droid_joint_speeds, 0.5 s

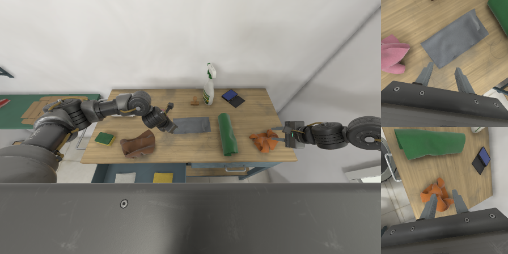R joints 66 86 -96 128 -33 -24 22, 412 -416 1020, 49 21 -85, 87 0 50, 38. L joints 62 29 -85 109 -64 -40 111, 497 95 954, 34 -27 -90, -69 -73 -4, 53. Torso joints 893. Base. Head 0 59. Camera 118 -1 1573, 52 0 -86, 0 -100 0

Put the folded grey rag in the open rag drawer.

[0.00, 0.00, 0.00, 0.00, 0.00, 0.00, 0.00, 0.66, 0.02, -0.53, 0.06, -0.76, -0.24, 0.05, 0.60, 0.52, 0.000, 0.000, 0.000, 0.000, 0.00, 0.00]
